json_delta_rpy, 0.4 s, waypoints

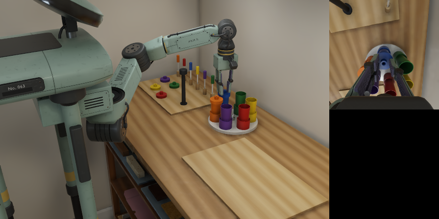R 763 132 127, 0 0 -100, 99 -17 0, 26. Base. Camera -38 -1025 747, 37 81 -45, 90 -43 -3

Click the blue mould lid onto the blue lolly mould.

{"arm": {"position": {"x": 0.5, "y": 0.9, "z": 12.0}, "rotation": {"roll": 0.0, "pitch": 0.2, "yaw": 0.8}, "grip": 0.25}, "base": {"forward": -0.4, "left": 0.2, "turn_left": 0.0}}
